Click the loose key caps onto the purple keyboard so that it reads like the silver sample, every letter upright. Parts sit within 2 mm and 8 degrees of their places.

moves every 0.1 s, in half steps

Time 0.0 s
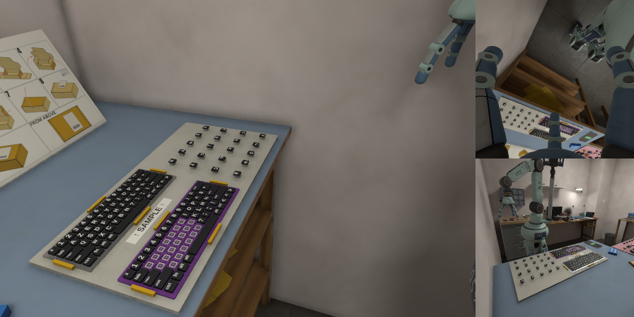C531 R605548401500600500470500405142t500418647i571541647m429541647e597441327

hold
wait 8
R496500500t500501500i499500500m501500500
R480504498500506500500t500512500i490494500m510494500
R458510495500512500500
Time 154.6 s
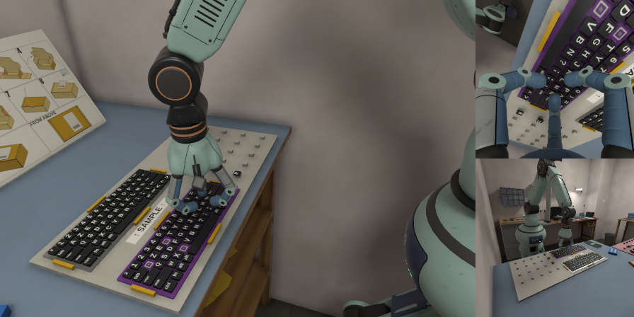C531 R485597377507600506406505534027t500479633i519511634m482510632e533466364

R469500629491502511500
R469500631493502509500
R472500620495500505500
R476502600500500504500
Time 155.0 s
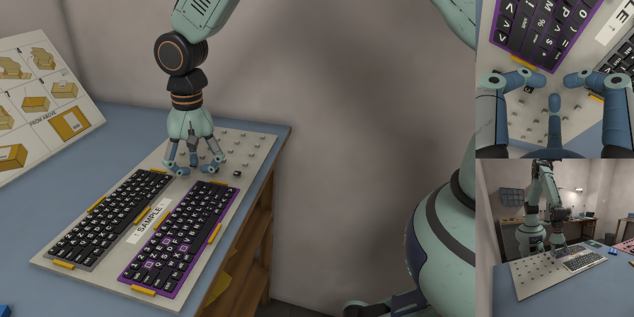C531 R478597404501600499406501534026t500479633i518511632m482510632e532472378

R484510571
R489520541
R494524519
R497522506
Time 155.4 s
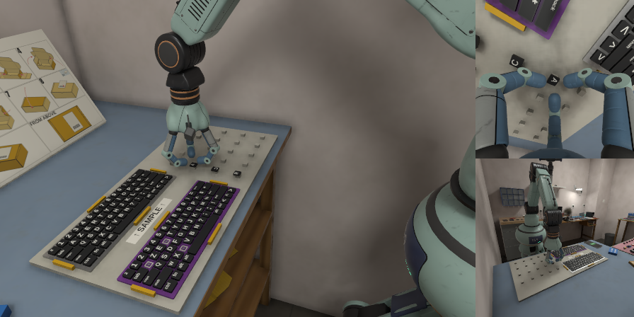C531 R476601415500600500406500535026t500479633i518511632m482510632e530478384

R500516500
hold
hold
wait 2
Rt500505500i496497500m504498500
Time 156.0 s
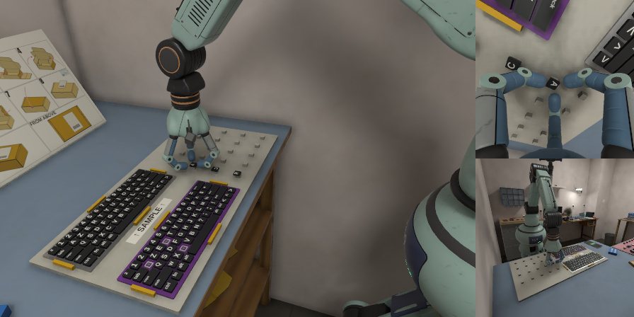C531 R476603415500600500406500535026t500479633i518511632m482510632e529479385

R502500498
Ri496497500m504498500
Rt500504500i496498500m504498500
Rt500504500i496498500m504498500
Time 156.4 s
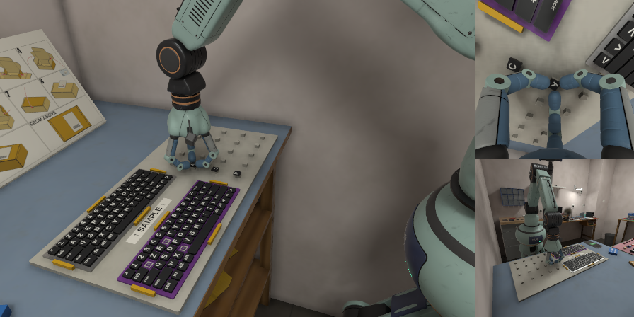C531 R476603415500600500406500535015t500484633i513508633m486508632e529478384

Rt500504500i496498500m504498500
Rt500500499i499499499m501499499
R500498500t500502498i496498497m504498497
R500490500t500503497i495497496m505497496
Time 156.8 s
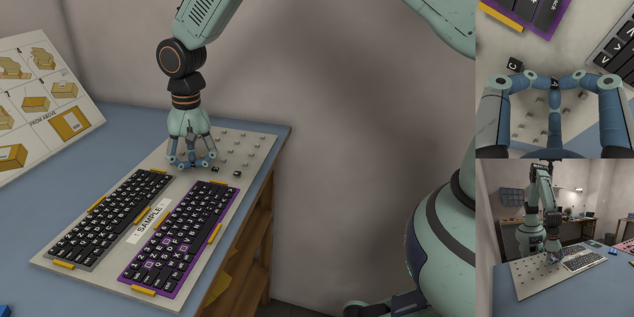C531 R476603415500600500406500535013t500486633i513507633m487507633e529478384

R500480498
R498482484i494497495m506497495
R494490461
R488496428m506497496
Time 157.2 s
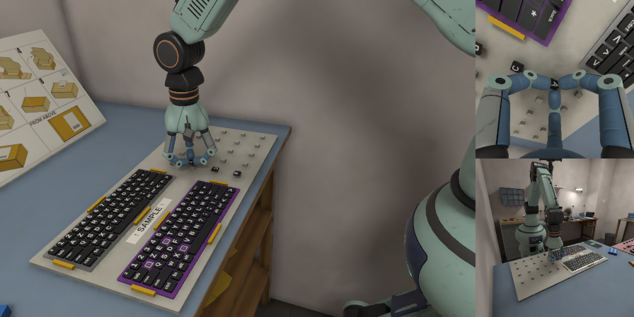C531 R475599411500600500406500535013t500486633i513507632m487507632e530476382

R484498399i494497496
R481500383
R480500377
R482500379498498500500
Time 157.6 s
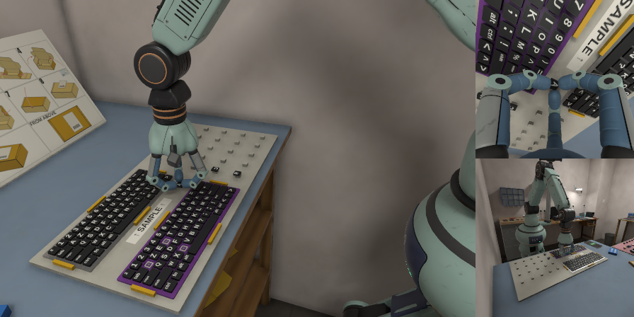C531 R471599387500600501406500535013t500486633i513507632m487507632e528473370

R480500375
R481500373
R482500377
R483500387498498500500
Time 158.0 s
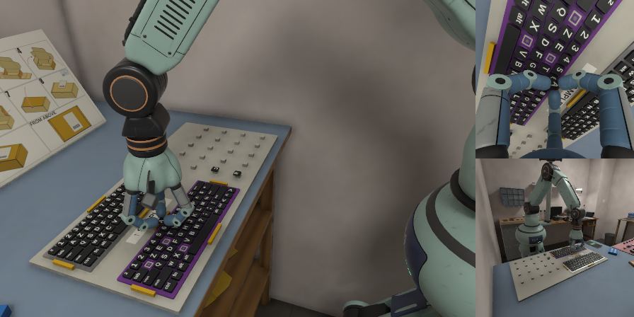C531 R468599363500600500406500534013t500486633i513507632m487507632e526472358

R485500408
R490504432
R495510459
R498518482
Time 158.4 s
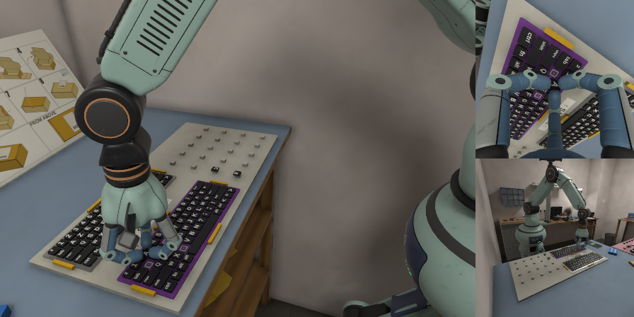C531 R465600344500600500406500533013t500486633i513507632m487507632e524474350

R499520494
R500514500
hold
hold
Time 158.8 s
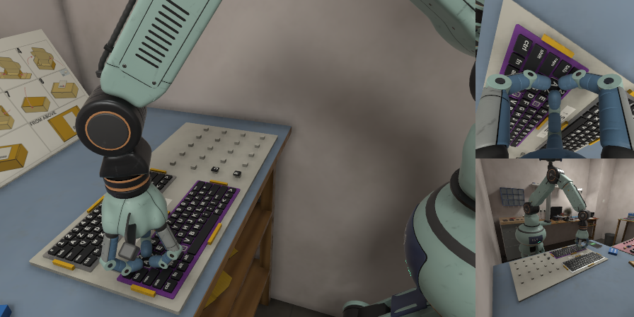C531 R465603343500600500406500533013t500485633i513507632m488507632e523476350

hold
Rt500503499i496498498m504498498
Rt500501499i499499499m501499499
Rt500499500i501501500m499501500
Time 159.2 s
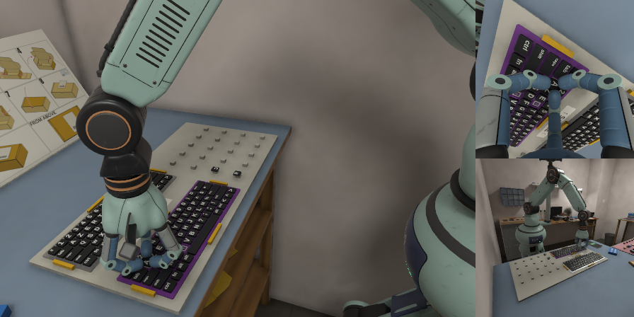C531 R465603343500600500406500533013t500485633i513507632m488507632e523476350

Rt500497500i503502500m497502500
Rt500494500i505503500m495503500
Ri505503500m495503500
hold
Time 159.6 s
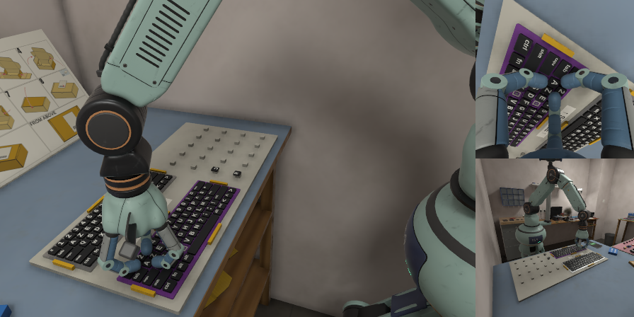C531 R465603344500600500406500533023t500480633i517509632m484509632e523476350

hold
hold
hold
R500496500
R500492502502500498500
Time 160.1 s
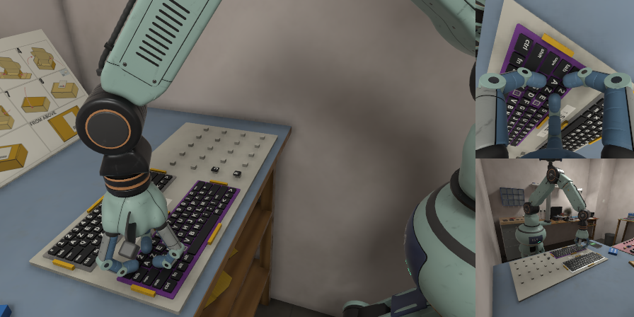C531 R465602344500600500406500533026t500479633i518510632m482510632e523476350

R507490507507500493500
R515492512512500487500
R519496512514500485500
R519502512514500485500
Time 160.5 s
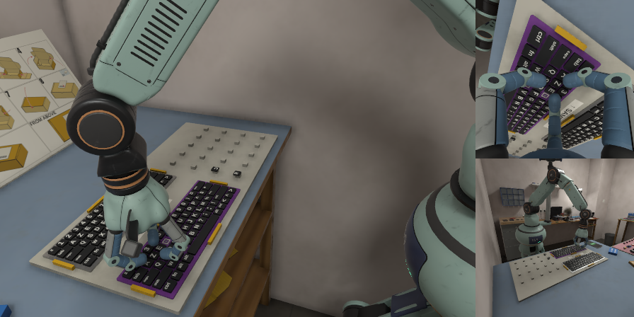C531 R468601346509599508406506533026t500479633i519510632m482510632e523476349

R511516509
R504528502
R502522500
Ri501502503
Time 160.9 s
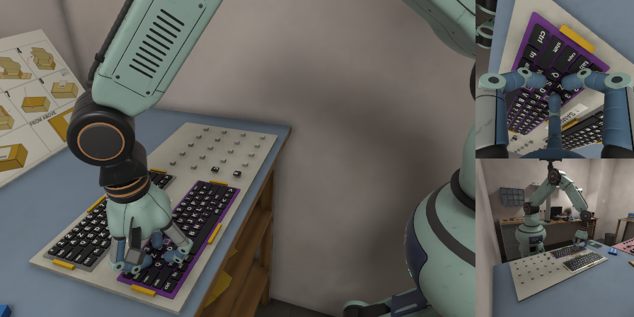C531 R469603347511599510406507533025t500479632i517509629m482510632e521478348

Ri502502504
Ri502502505
R504510502i502503506m500500501
R504494502i502503507
R504476504500502498500i503503507
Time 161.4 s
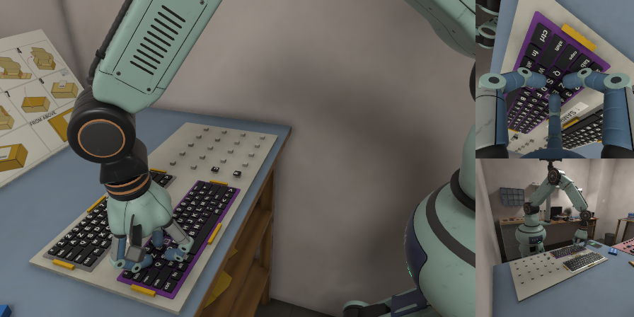C531 R470602347511599510406507534026t500479633i518511634m482510633e522477348

R508470521500514504500
R515474544497530510500i500500499
R525484581494556513500i499499497
R533494611494580513500
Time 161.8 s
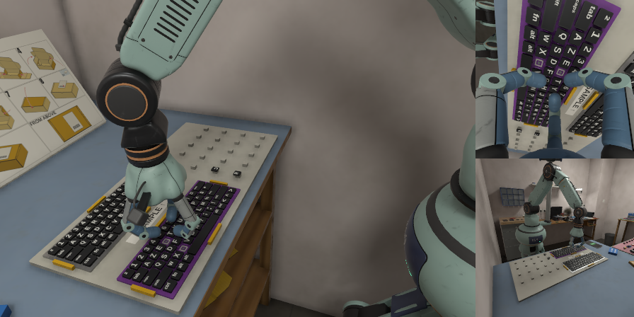C531 R473598360506600504421502561027t500479633i519511634m482510633e527471355

R541500630494592513500
R545500636495598511500
R544498638497598506500
R543500636500596502500
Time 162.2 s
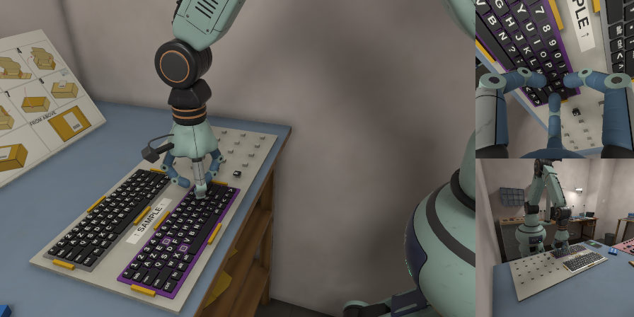C531 R483597389500600499482501598027t500479633i519511633m482510633e534467370

R538500621500588500500
R532502604502576498500
R522510573502552498500
R513520544502532500500
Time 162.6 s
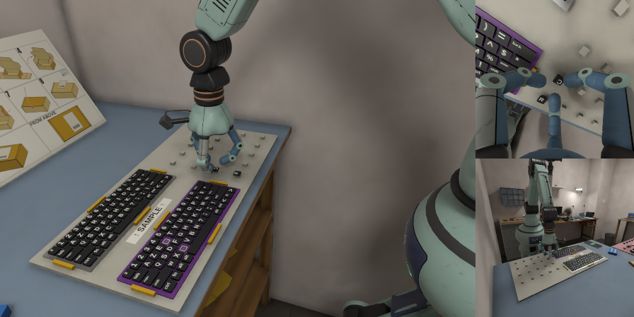C531 R489599408500600499531501595027t500479633i519511633m482510633e537469380

R506524519502514500500
R501524506
R500514500
R500506500500500500500
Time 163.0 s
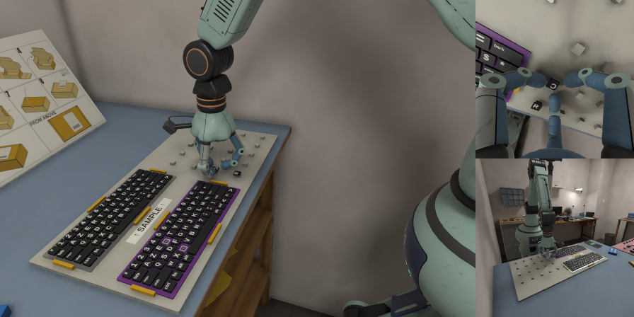C531 R489603410500600500535500594027t500479633i519511633m482510633e535471383

hold
hold
Rt500505500i495497500m505497500
R500500498
Rm505497500
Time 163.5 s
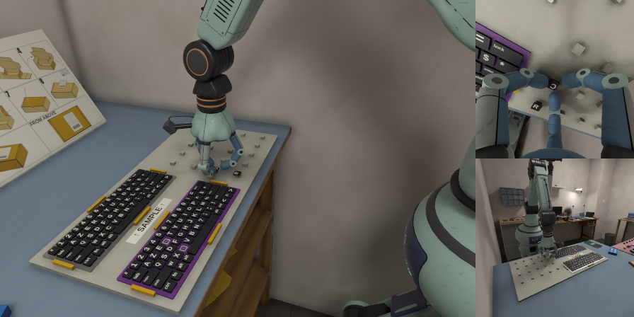C531 R489603410500600500535500594022t500481633i517510633m484509633e535471383

Rt500504500i495497500m505497500
Rt500504500i495497500m505497500
Rt500502500i498498500m503498500
Rt500501498i497498497m504498497
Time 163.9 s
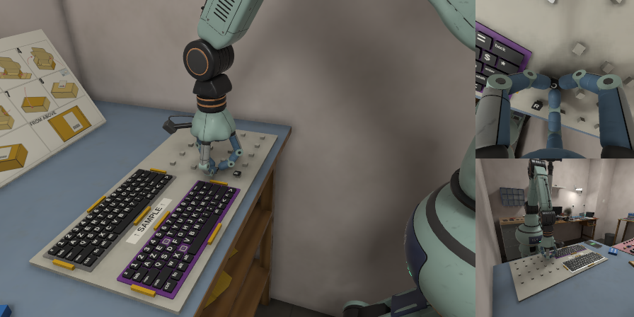C531 R489603410500600500535500594013t500485634i513508634m488507634e535471382

R500502500t500502497i495497495m506497495
hold
Rt500503498
Rt500504498i494497496m506497496
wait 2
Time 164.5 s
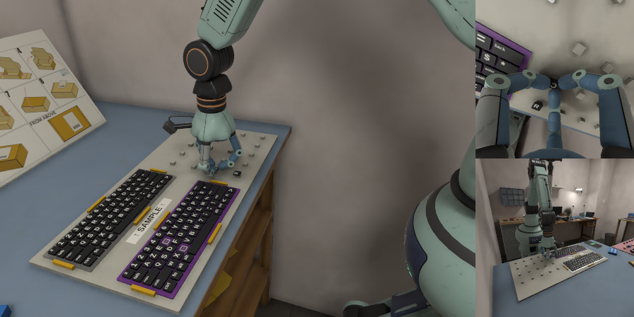C531 R489603410500600500535500594013t500484633i513507633m488506633e535471382

hold
R500498500
R500488500
R500480498500498500500
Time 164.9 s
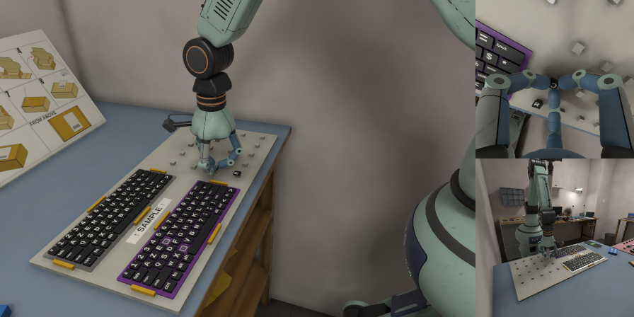C531 R489601410500600500535500594013t500484633i513507633m488506633e535471382

R499482492500488500500
R496490481500472500500
R494496467500448500500
R491498453500428500500
